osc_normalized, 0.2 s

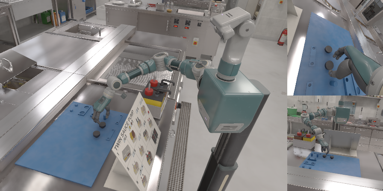R 560 -257 71, -1 1 -100, 75 66 0, 48, tips 15 15 125, 24 78 125, 7 78 125, -10 40 66, -21 39 60. Base. Camera 475 683 892, -12 -82 -57, -99 9 8

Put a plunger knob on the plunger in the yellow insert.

[-0.003, 0.000, -0.007, 0.000, 0.000, 0.000, 0.01, 0.000, 0.000, 0.000, 0.000, 0.000, 0.000, 0.000, 0.000, 0.000, 0.000, 0.000, 0.000, 0.000, 0.000, 0.000, 0.000, 0.000, 0.000]
